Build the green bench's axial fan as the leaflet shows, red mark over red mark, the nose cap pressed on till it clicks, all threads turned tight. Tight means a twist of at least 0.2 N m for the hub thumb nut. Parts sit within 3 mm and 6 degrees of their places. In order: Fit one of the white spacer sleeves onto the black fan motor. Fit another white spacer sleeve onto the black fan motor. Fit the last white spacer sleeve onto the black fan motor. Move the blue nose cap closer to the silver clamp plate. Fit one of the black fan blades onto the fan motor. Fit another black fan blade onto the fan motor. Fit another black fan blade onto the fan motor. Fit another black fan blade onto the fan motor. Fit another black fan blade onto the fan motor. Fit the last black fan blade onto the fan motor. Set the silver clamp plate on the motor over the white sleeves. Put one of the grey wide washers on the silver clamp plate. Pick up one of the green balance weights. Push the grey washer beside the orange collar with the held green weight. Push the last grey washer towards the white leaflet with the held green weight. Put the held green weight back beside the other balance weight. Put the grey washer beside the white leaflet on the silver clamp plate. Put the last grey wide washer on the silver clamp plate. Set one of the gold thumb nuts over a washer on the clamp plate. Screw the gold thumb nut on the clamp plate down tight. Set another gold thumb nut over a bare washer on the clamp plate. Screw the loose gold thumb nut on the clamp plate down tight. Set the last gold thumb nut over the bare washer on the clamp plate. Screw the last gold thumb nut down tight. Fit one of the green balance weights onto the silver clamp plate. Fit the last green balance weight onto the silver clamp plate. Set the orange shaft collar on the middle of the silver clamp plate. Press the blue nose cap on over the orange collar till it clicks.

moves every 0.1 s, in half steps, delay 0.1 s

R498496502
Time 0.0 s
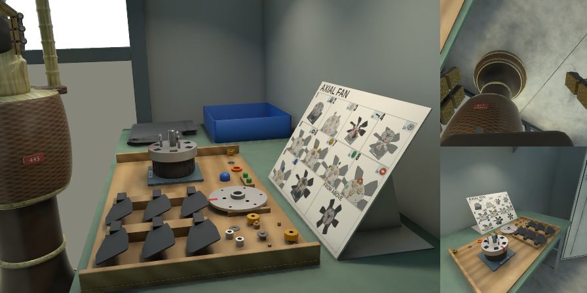C516 R373508453500600499430500428132e332390537

B501498503
B504493509
B508486518
B512478528
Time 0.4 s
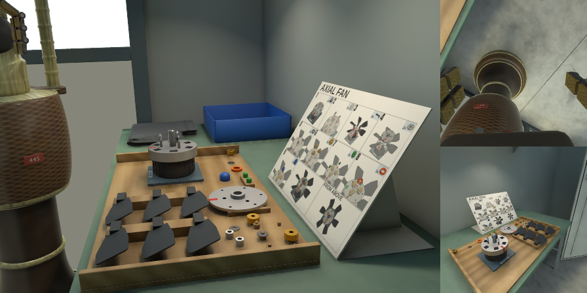C516 R375508453500600499431500427132e332390536

R496500494 B516471537
B520465545
B523460552
B527455559
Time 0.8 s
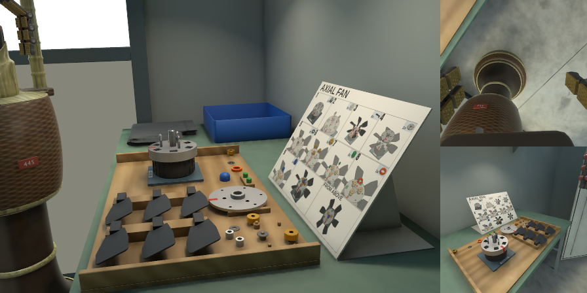C516 R384508445500600499441500420132e332390524

B530450565
B532446570
B534443574
B536441577
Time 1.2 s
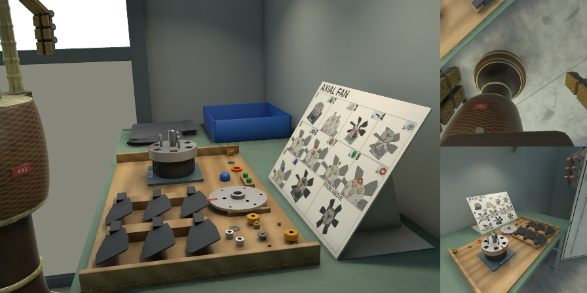C516 R404508435500600499461500408132e336390498

B537440579
B538440580
B538440580
B537441578
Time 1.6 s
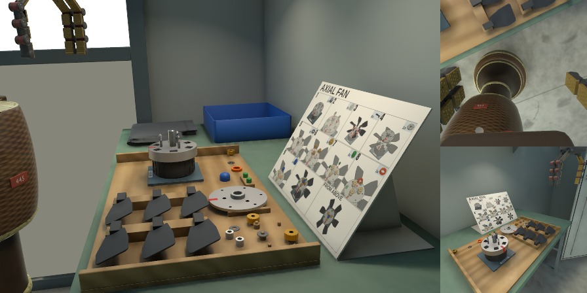C516 R424508430500600500481500402132e343390480

B535443575
B533446571
B530449567
B528453561
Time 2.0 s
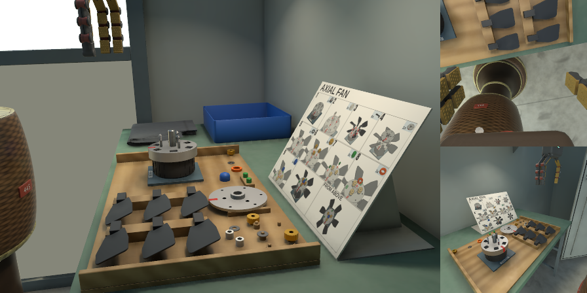C516 R446508429500600500503500400132e356390460

B525458554
B521464547
B517470540
B513476531
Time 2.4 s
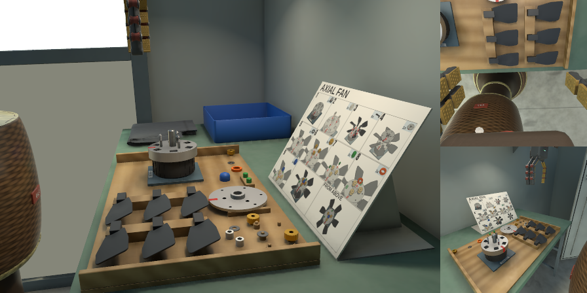C516 R462508432500600500519500402132e368390447

B510483521
B506490512
hold
hold
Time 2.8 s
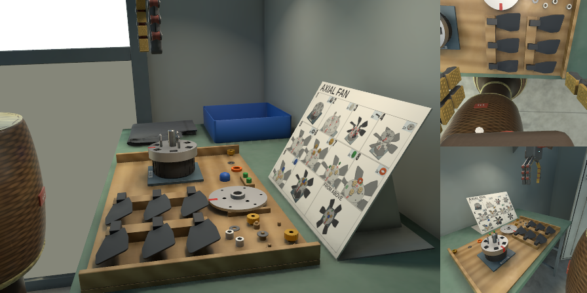C516 R467508433500600500524500403132e374389443

hold
hold
hold
hold
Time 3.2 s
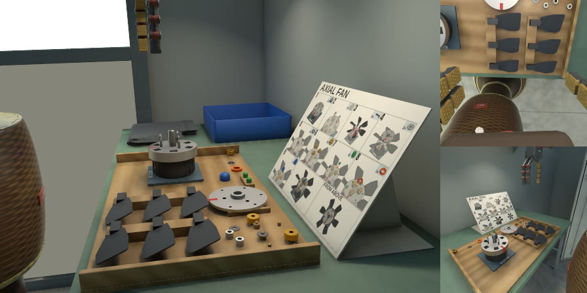C516 R467508434501600500524500403132e374390442

R498502498
R496512500e504518500
R496528500e504534500
R496540500e506544500
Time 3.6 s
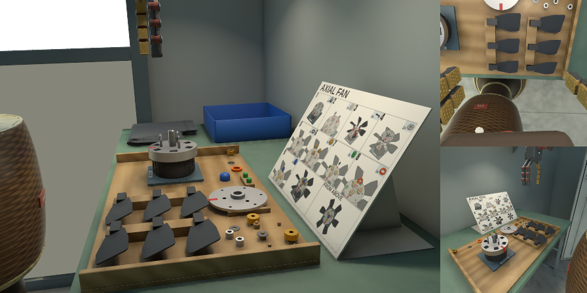C516 R467511434501600500524500403132e374391442

R498546498e510544499
R498548498e510544499
R498542500e508544499
R498536500e504542500
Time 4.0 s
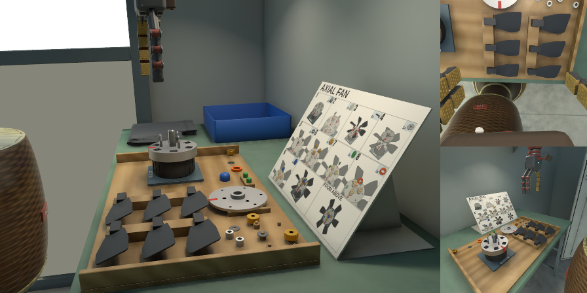C516 R467523434500600500524500403132e375402442

R498534500e504542500
R498536500e506542500
R498536500e506542500
R498538498e506542500
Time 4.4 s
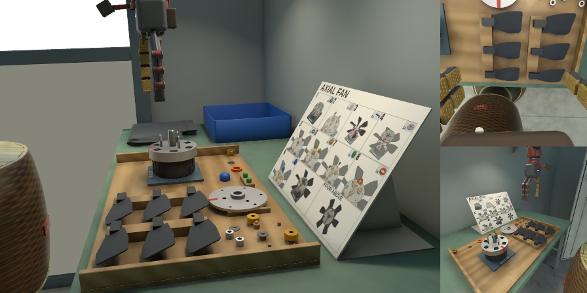C516 R467530434500600500524500403132e375409442

R498538498e506542500
R498538500e506542500
R498536500e506542500
R498530500e502540500
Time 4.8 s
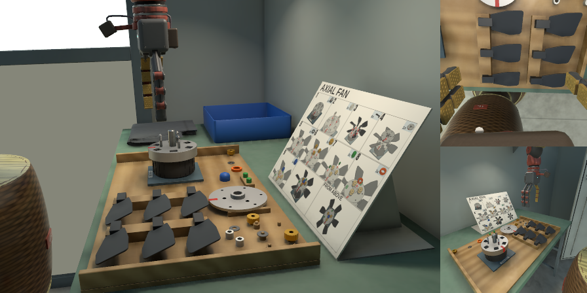C516 R467539434500600500524500403132e375418442

R498518498e500534500
R498506498
hold
hold
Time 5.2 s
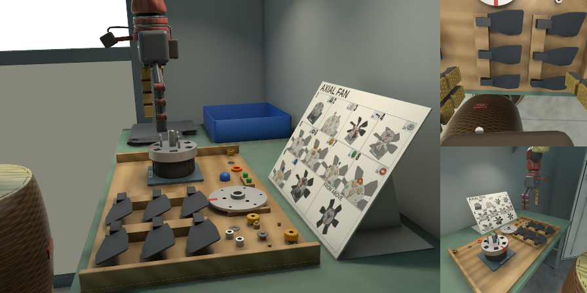C516 R467543434501600500524500403132e374424442

R498500500
hold
R500500498500500500460
R511510491500502500460
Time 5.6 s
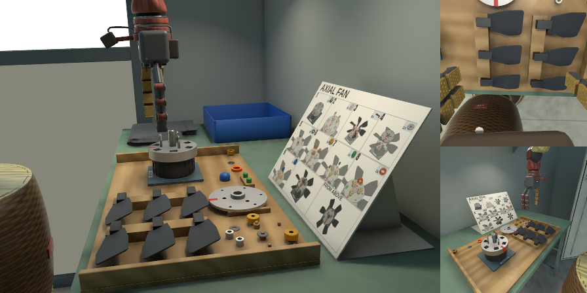C516 R467543434501600500524500403132e374424442

R529522482500506500460
R548540471500514500500
R563552461500520500500
R571558455500524498460
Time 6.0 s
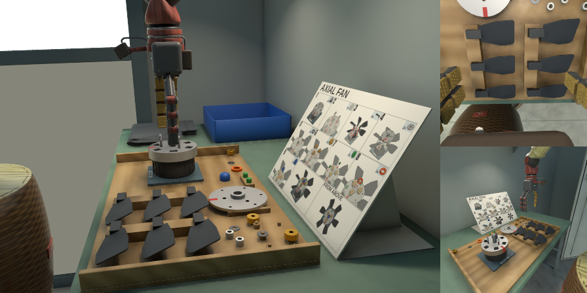C516 R475550429500600500517500401129e383427441

R571558455500526498460
R571558455498526498460
R571558455498526498460
R565560459500524498460
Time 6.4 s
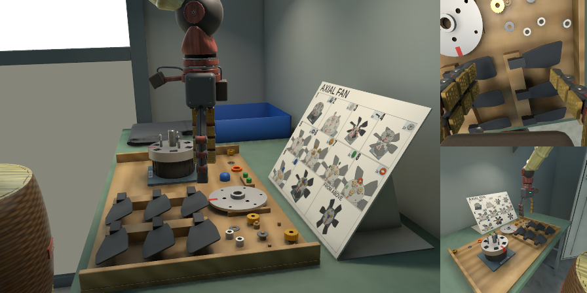C516 R491563419499600500498500400095e402436436

R556558466500518498460
R533550480498510498460
R510536493498506496460
R498516502500502496465
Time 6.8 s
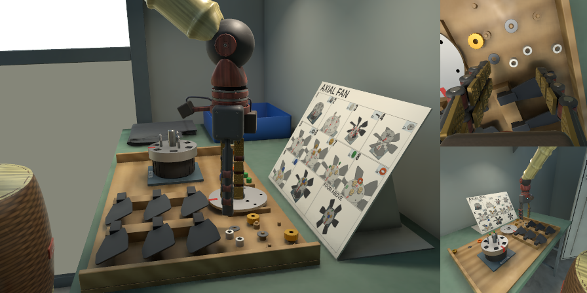C516 R502575413499600500486500401058e416446431

R496500502500500498500
hold
hold
R498498502
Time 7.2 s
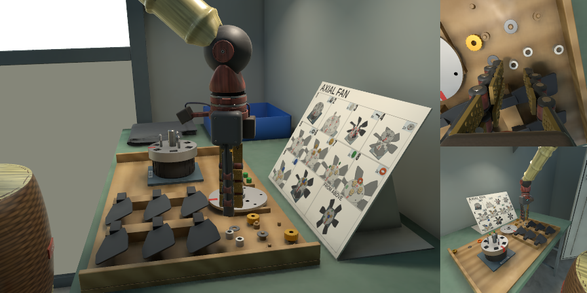C516 R501577413500600500485500401028e417447430

hold
R496494502
R496494502
R496494502
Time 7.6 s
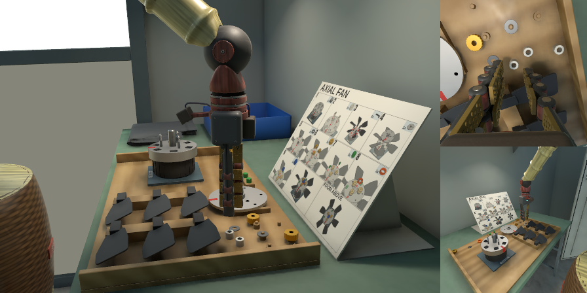C516 R501577413500600500486500401028e417447431

hold
hold
hold
R496514502
R492532503
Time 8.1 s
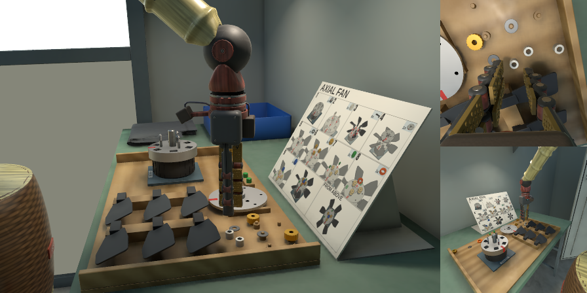C516 R501578413500600500486500401028e417447431

R492544501
R496544500
R498540502
R498530502
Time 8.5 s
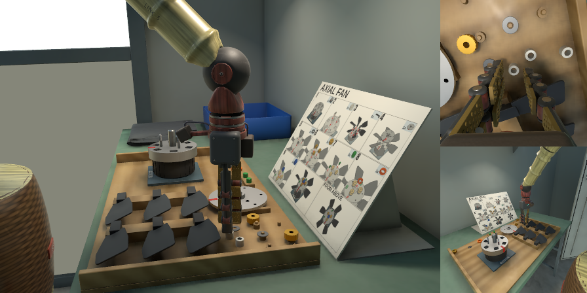C516 R500587413500600500486500401028e420450430

R498514500
hold
hold
R496496502500500500484
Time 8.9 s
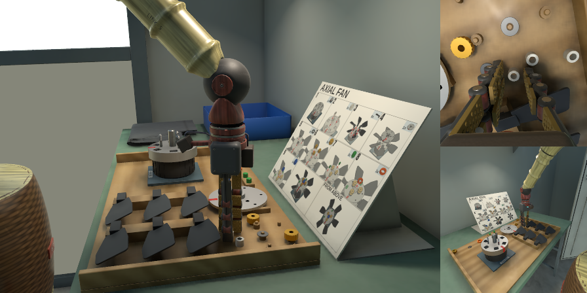C516 R501590413500600500486500401028e422452429

hold
hold
hold
hold
hold
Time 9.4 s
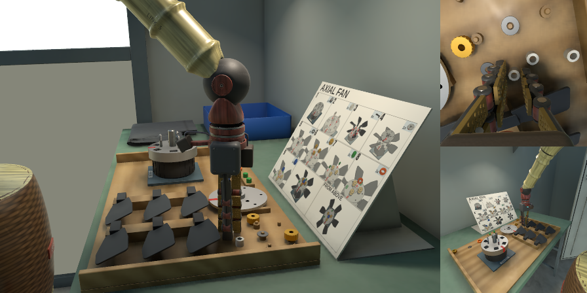C516 R500590413500600500486500401016e422452429

hold
hold
R498474500500500500497
R498450502
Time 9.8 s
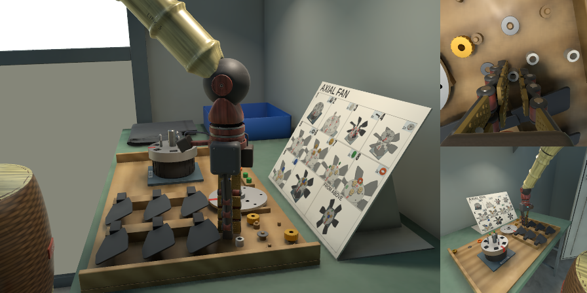C516 R500590413499600500486500401014e422452429

R493426513500498498500
R484418529
R468430558498494500500
R454456585498492502500
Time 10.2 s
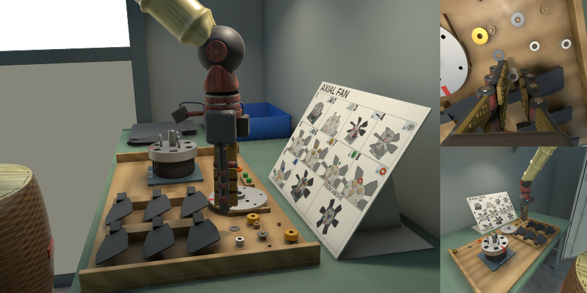C516 R498575417501600500487500401014e415445432

R449470598500490502500
R451470598502490500500
R449470596502488500500
R449470598500488502500
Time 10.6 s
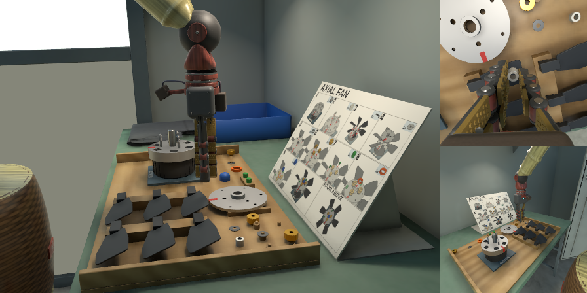C516 R488568438501600500494500400014e404437441

R449470598500488502500
R449470598502488502500
R449470596502486502500
R449470596502486502500
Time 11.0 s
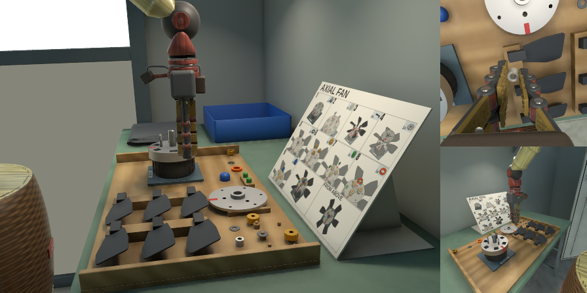C516 R477562459500600499504499400014e393432449

R449470596502488500500
R451470596502488500500
R451470596502488502500
R451470596502490502500
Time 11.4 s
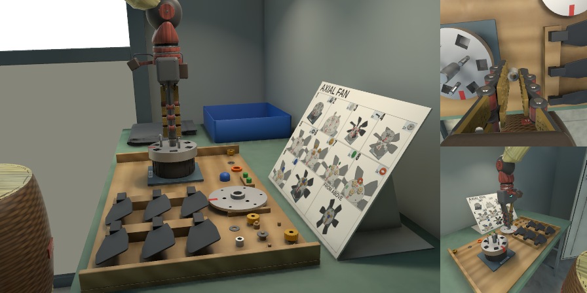C516 R465555483501600499514499401014e382428456

R452478594502492502500
R456490585502492502500
R468510558502494502500
R482524529
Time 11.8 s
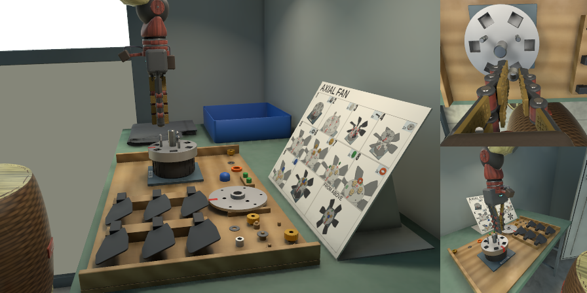C516 R457553500500600499519499402014e378427459

R495518508502498500500
hold
hold
hold
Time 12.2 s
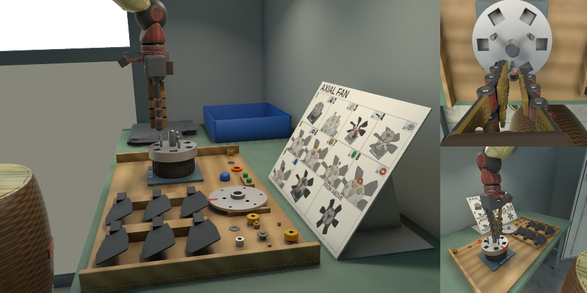C516 R456556502500600499521499402014e379428461

R498498498
hold
R500498496
R500498494
hold
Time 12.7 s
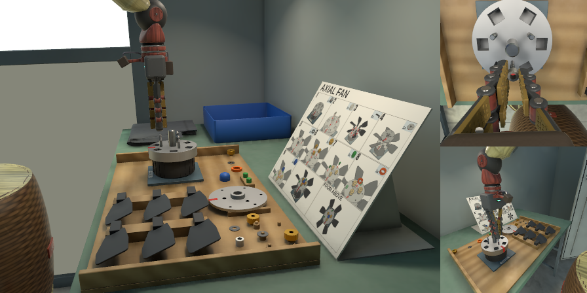C516 R456557502500600500520499402014e379428461

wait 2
R500498498
R500502500
R500508500
R500508500
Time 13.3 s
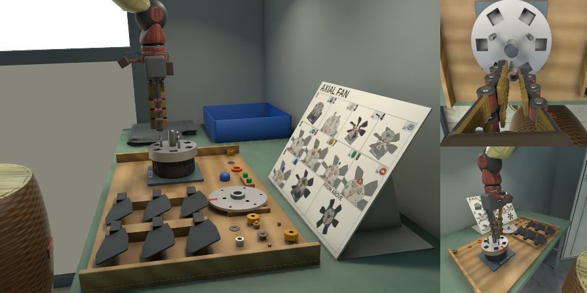C516 R456557502500600500520499402014e379428461

R500508500
R498508500
R498508498
R498510496
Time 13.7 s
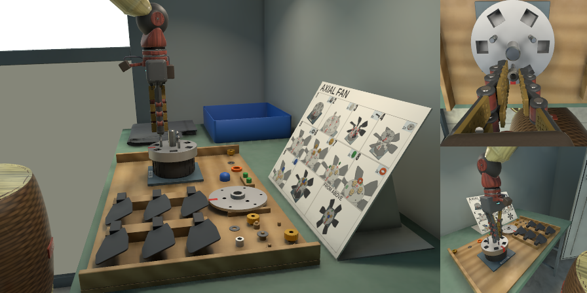C516 R456559503500600499521499402014e381429462

R498510496
R498508498
R500506498
R500506498
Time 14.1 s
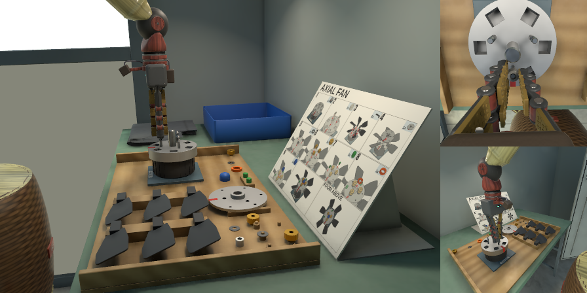C516 R456562503500600499520499402014e382430463

R500508498
R498510498
R498508498
R498508498
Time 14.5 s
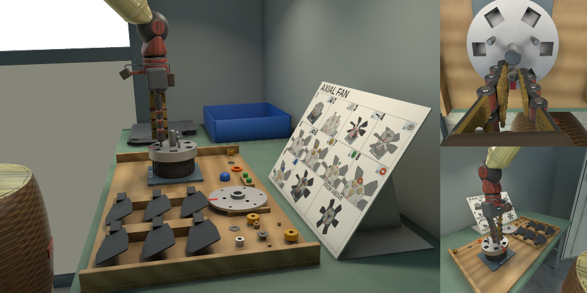C516 R456565503500600500520499402014e383430463

R498508496
R498508496
R498508498
R500508498
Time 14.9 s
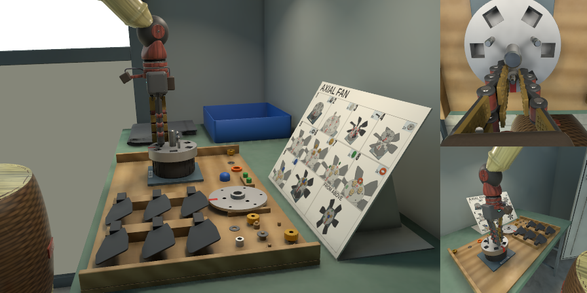C516 R456567503500600500520499402014e385431464

R500504498
hold
R498500498
hold
R498496498
hold
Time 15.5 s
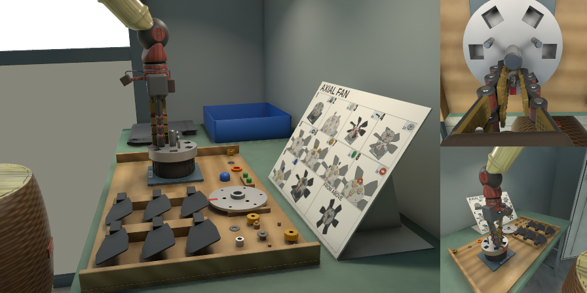C516 R456568503500600499520499402014e385431464

hold
hold
R500498498500500500509
hold
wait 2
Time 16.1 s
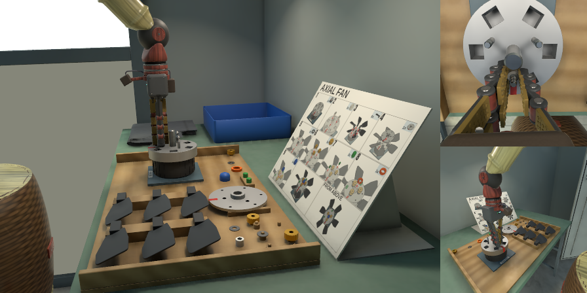C516 R456568503500600499521499402014e385431465

hold
R498496496
hold
hold
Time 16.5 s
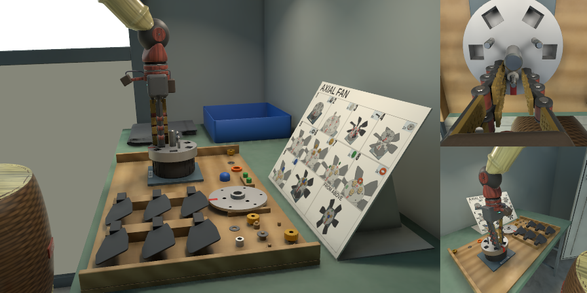C516 R456568503500600499521499402023e385431465

hold
R500494498
R500480498
R498458498
R498430498
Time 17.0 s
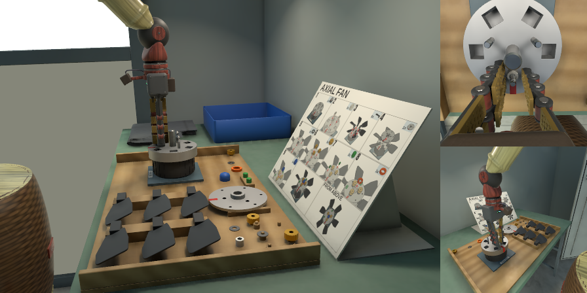C516 R456567503500600499521499402023e384431464

R500414494500500500505
R514426471
R526456444
R539488423
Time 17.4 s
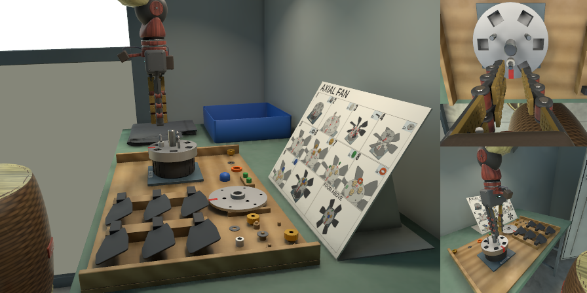C516 R457552500501600499521499402023e377427460

R546512411
R546522407500500500500
R546524407500498500500
R543524405
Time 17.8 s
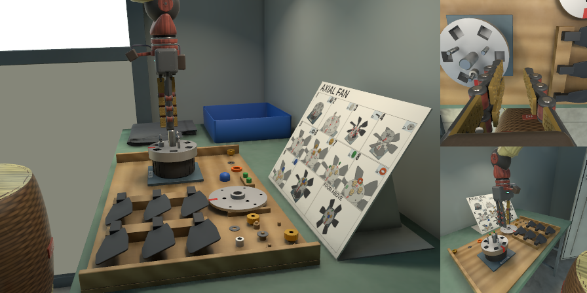C516 R467553483500600500521500402028e382428455

R545524405
R548522406
R548522406
R547524404500498498500
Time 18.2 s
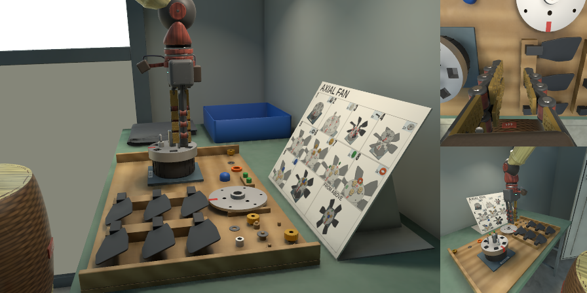C516 R477558462499600500521501402028e390431450

R545524405
R546524407
R546522407
R546522407498498498500
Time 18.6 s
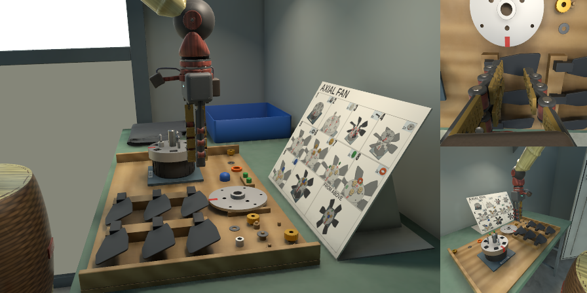C516 R487564442500600501522501402028e400435444

R546524407
R546524407
R546524409
R544526415
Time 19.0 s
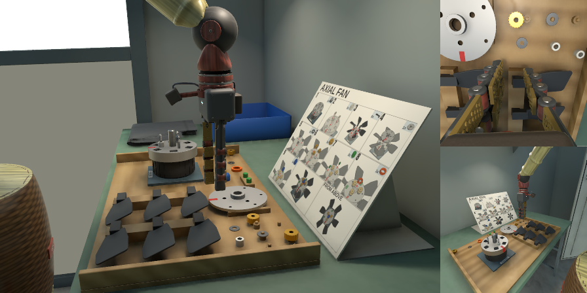C516 R497569422500600501523501403028e410442435

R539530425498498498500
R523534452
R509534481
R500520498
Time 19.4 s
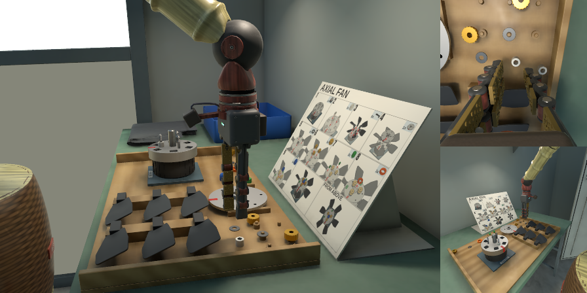C516 R505576406500600501524501403028e419449427

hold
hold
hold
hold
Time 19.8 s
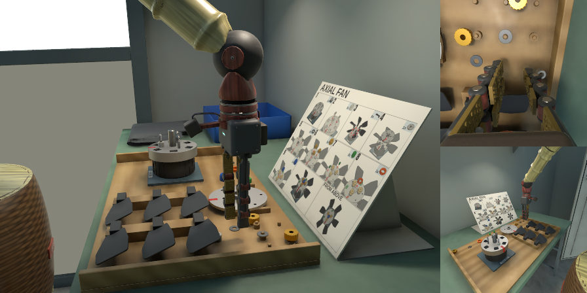C516 R505579405500600500524500403028e420451427

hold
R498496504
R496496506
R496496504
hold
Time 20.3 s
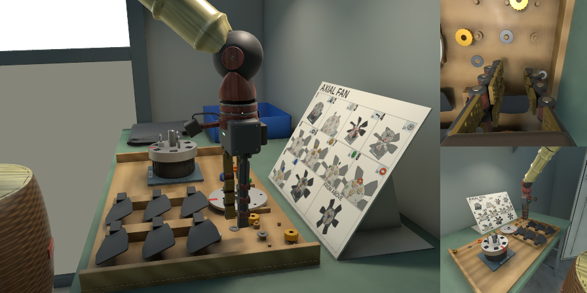C516 R505579406500600500524500403028e420451427

hold
R489496509500502500514
R477496518500506500500
R464496527500510500500
R458496531500512500500
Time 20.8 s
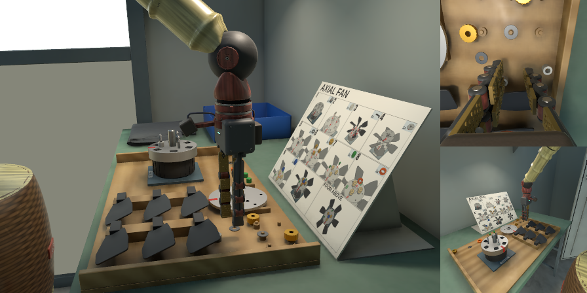C516 R502579408500600500521500402028e419449428

R464496529500512500500
R475496520500508500500
R487498509
R494498502500502502500
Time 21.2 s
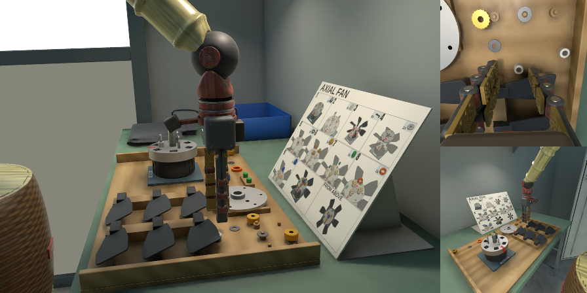C516 R496579413500600500514500401042e414446431

hold
R498494502500500500500
R496494500502496500540
R494490498510474501540
